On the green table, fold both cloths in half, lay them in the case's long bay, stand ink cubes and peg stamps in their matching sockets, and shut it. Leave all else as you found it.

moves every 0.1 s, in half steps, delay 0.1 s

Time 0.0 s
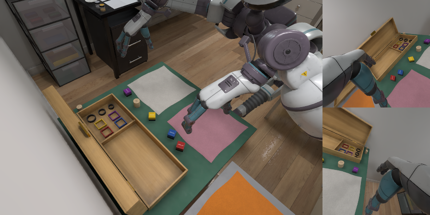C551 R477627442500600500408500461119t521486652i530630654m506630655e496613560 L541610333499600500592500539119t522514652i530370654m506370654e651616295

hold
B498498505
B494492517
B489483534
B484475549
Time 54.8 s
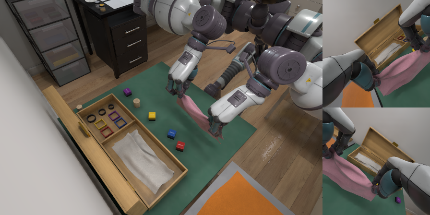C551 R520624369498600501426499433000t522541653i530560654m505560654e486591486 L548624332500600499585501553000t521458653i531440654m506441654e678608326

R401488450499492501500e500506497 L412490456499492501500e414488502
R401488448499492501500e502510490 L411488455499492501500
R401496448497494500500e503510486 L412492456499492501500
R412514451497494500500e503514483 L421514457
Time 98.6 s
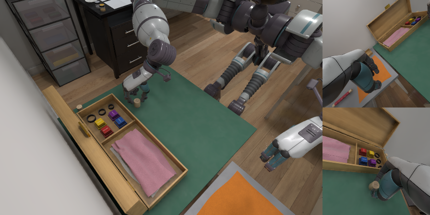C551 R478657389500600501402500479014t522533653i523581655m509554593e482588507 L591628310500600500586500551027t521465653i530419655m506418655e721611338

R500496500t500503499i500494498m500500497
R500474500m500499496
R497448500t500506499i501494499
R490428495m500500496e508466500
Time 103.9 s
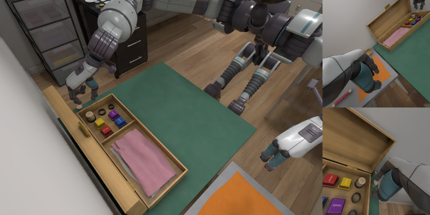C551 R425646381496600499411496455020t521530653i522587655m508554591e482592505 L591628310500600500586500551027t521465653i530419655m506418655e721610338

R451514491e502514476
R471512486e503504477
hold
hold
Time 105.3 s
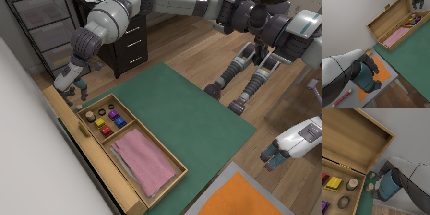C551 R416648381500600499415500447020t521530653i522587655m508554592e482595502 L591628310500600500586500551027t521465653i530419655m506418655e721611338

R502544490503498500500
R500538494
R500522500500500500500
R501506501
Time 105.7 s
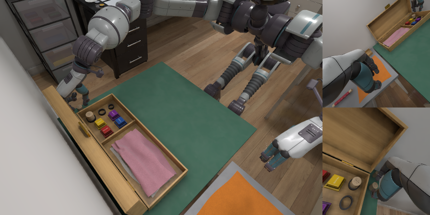C551 R416656379500600501416500446020t521530653i522587655m508554592e481599500 L591628310500600500586500551027t521465653i530419655m506418655e721611338

hold
hold
hold
hold
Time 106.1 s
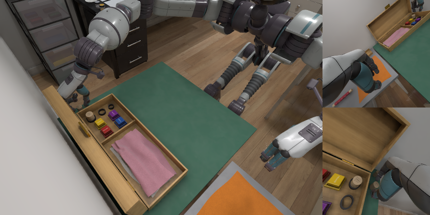C551 R416657379500600500416500446020t521530653i522587655m508554592e481599500 L591628310500600500586500551027t521465653i530419655m506418655e721611338

R499500501
hold
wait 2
Rt500504500i501494500
Rt500505500i501492500
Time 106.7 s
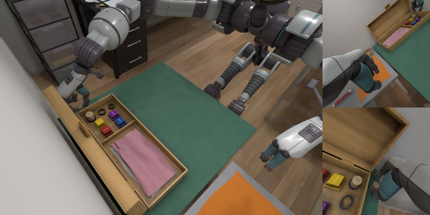C551 R416657379500600500416500446020t521530653i522587655m508554592e481599501 L591628310500600500586500551027t521465653i530419655m506418655e721611338

Rt500505500
Rt500505500i501493500
Rt500504500i501493500
Rt500501500i500498500
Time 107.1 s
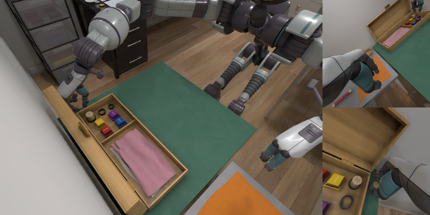C551 R416657379500600500416500446010t522536654i524578656m508554592e481599500 L591628310500600500586500551027t521465653i530419655m506418655e721611338

Rt500503499i500495498m500500499
Rt500505499i500494498m500500496
R501488501t500507498i501493498
R504464504m501500496
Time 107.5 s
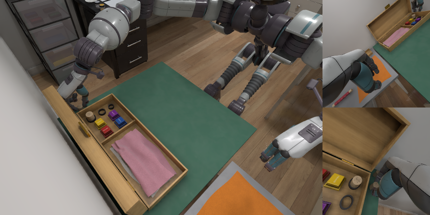C551 R416657379500600500416500446009t521536654i523576655m508554590e481599500 L591628310500600500586500551027t521465653i530419655m506418655e721611338

R511438509m501500496e504466516
R521424513m500500496e502460517
R543436514500502500500e502460526
R573466511500504500500t501506499m500500497
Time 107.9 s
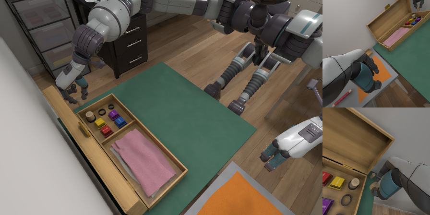C551 R419644382500600500415500447009t521537653i523576655m509554585e482594503 L591628310500600500586500551027t521465653i530419655m506418655e721611338

R588488500501510501500
R584498481501522499500
R565508469501524499500
R542522474501518499500e507492466
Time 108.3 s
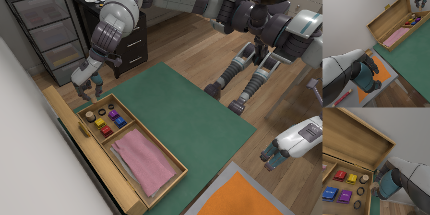C551 R436641380499600499410499456009t521536653i524576655m509554583e482589507 L591628310500600500586500551027t521465653i530419655m506418655e721611338

R520526486501510499500
R507514496
hold
hold
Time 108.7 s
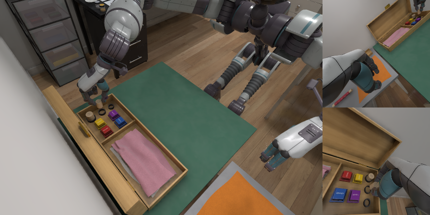C551 R440645378500600500408500462009t522536653i524576655m509554583e483588502 L591628310500600500586500551027t521465653i530419655m506418655e721611338

hold
hold
R500518497
R500536494
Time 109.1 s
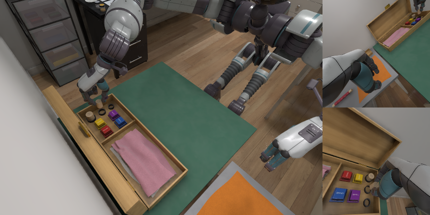C551 R440645378500600500408500462009t522536653i524576655m509554583e483588502 L591628310500600500586500551027t521465653i530419655m506418655e721611338

R500542494
R500532497
R500524500
R499518501
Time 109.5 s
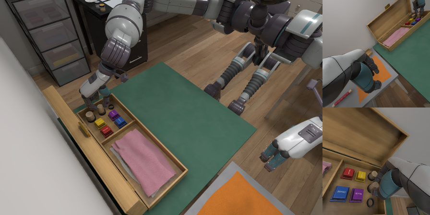C551 R440653377500600500408500461009t522536653i524576655m509554583e482592501 L591628310500600500586500551027t521465653i530419655m506418655e721611338

R499512501
R500506500
hold
hold
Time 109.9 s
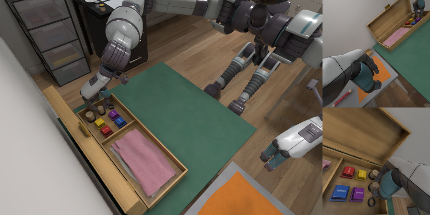C551 R439655377500600500408500462009t522536653i524576655m509554583e482593501 L591628310500600500586500551027t521465653i530419655m506418655e721611338

Rt501504499i501495499
Rt500502500i500498500
Rt500499500i500501500
hold
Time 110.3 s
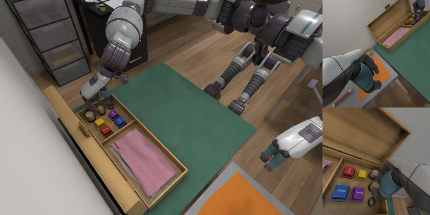C551 R440655377500600500408500462010t522536654i523577656m509554583e482593501 L591628310500600500586500551027t521465653i530419655m506418655e721611338

Rt500499500i500501500
Rt500499500i500501500
Rt500497500i499503500
hold
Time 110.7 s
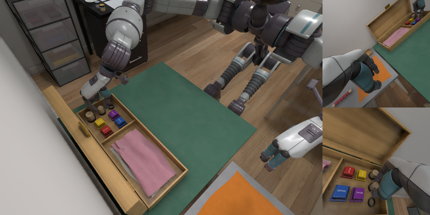C551 R440655377500600500408500462012t521534654i523578656m509554583e482593501 L591628310500600500586500551027t521465653i530419655m506418655e721611338

Rt500499500i499504500m500500503
Rt500501500i500502500m500500506
R500496500t500502500m500500506
R500476500m499500506e503484500
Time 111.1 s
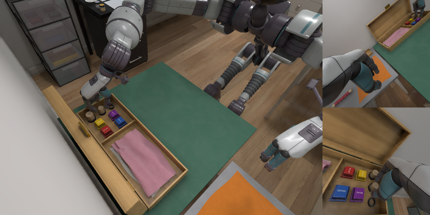C551 R440655377500600500408500462015t521533654i523582656m509554587e482593501 L591628310500600500586500551027t521465653i530419655m506418655e721611338

R497456503500502500500m499500503e506472503
R478448512493508498500i500499499m500500503
R454458524486514497500
R431480535480520494500
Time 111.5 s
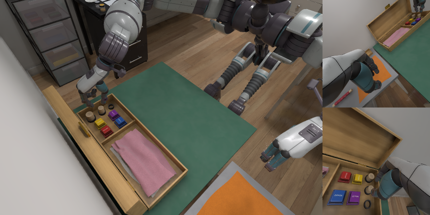C551 R437646378501600497406499465013t521534654i523581655m509554592e483590502 L591628310500600500586500551027t521465653i530419655m506418655e721610338

R420496537478524494500e490518539
R416504527476526492500e494516528
R419506510476524495500
R424510486476520495500
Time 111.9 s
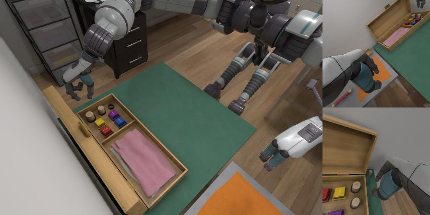C551 R421645384504598481402500481013t521534654i523581655m509554592e481593509 L591628310500600500586500551027t521465653i530419655m506418655e721611338

R429516471476518498500
R440520466480516499500
R456514470486512502500
R478508482493506501500
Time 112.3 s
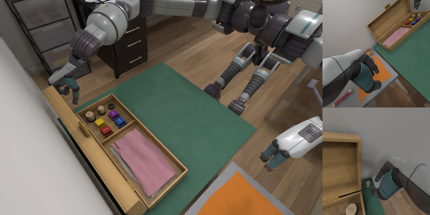C551 R407648378503594467400501493013t521534654i523581655m509554592e481599504 L591628310500600500586500551027t521465653i530419655m506418655e721611338

hold
R501500499
hold
hold
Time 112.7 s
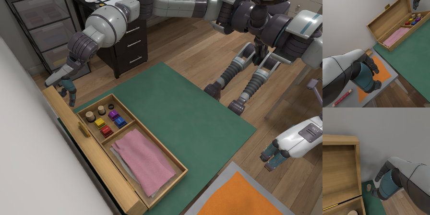C551 R405649377502593465400501495013t521534654i523581655m509554592e481600502 L591628310500600500586500551027t521465653i530419655m506418655e721611338

hold
hold
R501498499
Re501492499
R500500497
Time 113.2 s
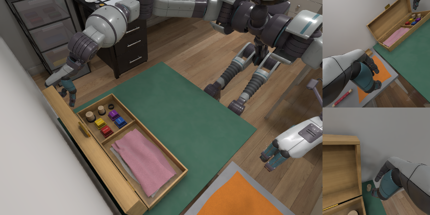C551 R405649377502593465400500495013t521534654i523581655m509554592e481600502 L591628310500600500586500551027t521465653i530419655m506418655e721611338

hold
hold
R499514490
R498528480499500501500
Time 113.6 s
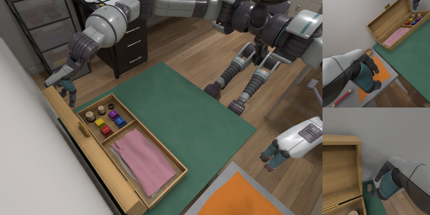C551 R405649376502593465400500495013t521534654i523581655m509554592e481600501 L591628310500600500586500551027t521465653i530419655m506418655e721611338

R499536476
R498530480
R500524486
R500522492
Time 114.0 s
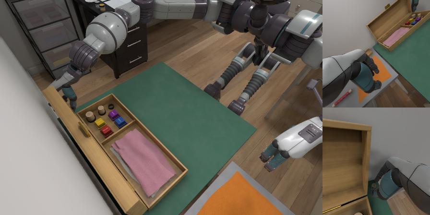C551 R405655372502593464400500495013t521534654i523581655m509554592e482603497 L591628310500600500586500551027t521465653i530419655m506418655e721611338

R500514494
hold
hold
hold
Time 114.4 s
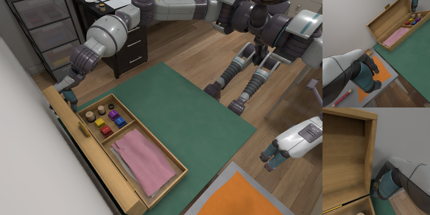C551 R405658371502593464400500495013t521534654i523581655m509554592e482605496 L591628310500600500586500551027t521465653i530419655m506418655e721611338

hold
hold
R500500503
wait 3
Rt500503499i500499500
R500498500t500506500i500496501
Ri500496500
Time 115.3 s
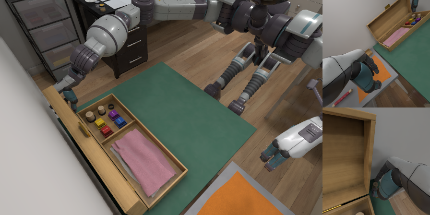C551 R405658371502593464400500495013t521535653i523581655m509554592e482605496 L591628310500600500586500551027t521465653i530419655m506418655e721611338

R499498499t500504500i501495500
Rt500505500i501493500
Rt500505500i501495500
Rt500501499i500498499
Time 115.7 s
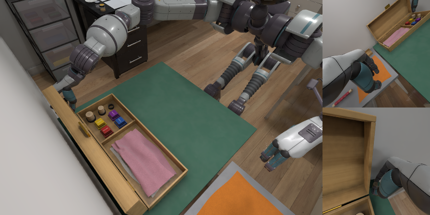C551 R405657371502593464400500495005t522540653i524576655m509554592e482604496 L591628310500600500586500551027t521465653i530419655m506418655e721611338

Rt500505498i500496498m500500498
R501498501m500499496
R504478510t501506499i501495499e498480510
R507454519m500500496
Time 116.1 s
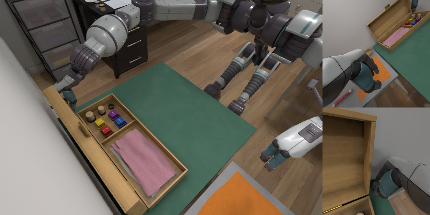C551 R405657371502593464400500495004t521541653i524575655m509554591e482604496 L591628310500600500586500551027t521465653i530419655m506418655e721611338

R513434534500496500500m500500496
R523436542501488499500
R526452539501478499500m500500497
R530476526503468497500
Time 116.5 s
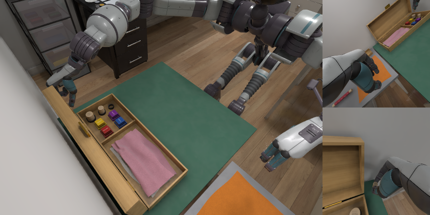C551 R408646377502593464400499492003t521541653i524575655m509554586e481599504 L591628310500600500586500551027t521465653i530419655m506418655e721611338

R532490519504464499500e495498541
R532494516504462499500m500501499e496500537
R532492516503462497500e498504535
R533492518503462497500
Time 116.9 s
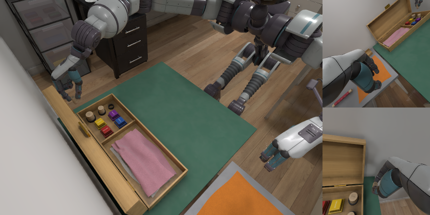C551 R414642382510594468405500469003t521541653i524575655m509554584e480598514 L591628310500600500586500551027t521465653i530419655m506418655e721611338

R532492519503462497500
R532494517503460497500
R531494512503460497500
R532498508503462497500
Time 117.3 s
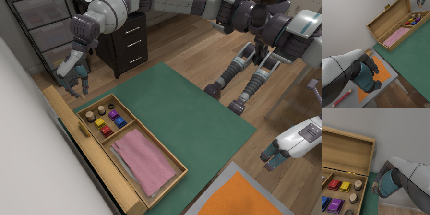C551 R422641386519595475417502444004t521541653i524575655m509555583e479600519 L591628310500600500586500551027t521465653i530419655m506418655e721611338

R534502504504462499500e500508500
R533504500504462499500e500506492
R533504494503462500500
R534506493501462499500
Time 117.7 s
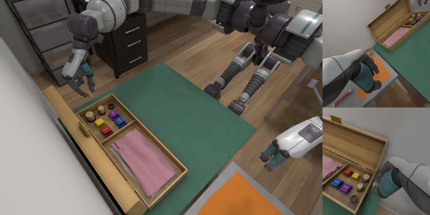C551 R429640387525595483435504424004t521541653i524575655m509555583e479602520 L591628310500600500586500551027t521465653i530419655m506418655e721611338

R534508493504462499500
R531508495504464499500
R534506493503464500500
R531506492503466500500
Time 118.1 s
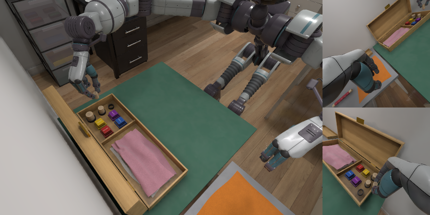C551 R436642386528596492457505410004t521541653i524575655m509555583e479605515 L591628310500600500586500551027t521465653i530419655m506418655e721611338

R526504495501472499500e501502475
R519502496501480499500
R509500497501490499500
R503500500501496499500
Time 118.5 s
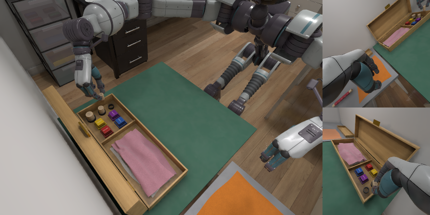C551 R441643385528596499476506403004t521541653i524575655m509555583e479606511 L591628310500600500586500551027t521465653i530419655m506418655e721611338

hold
hold
R513516496
R526532495499500499500
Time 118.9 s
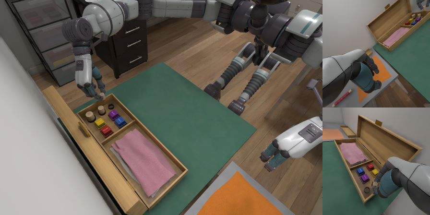C551 R441643385529596500478507403004t521541653i524575655m509555583e479606510 L591628310500600500586500551027t521465653i530419655m506418655e721611338

R531542495
R526540498499500499500
R519532496
R507526499499500499500
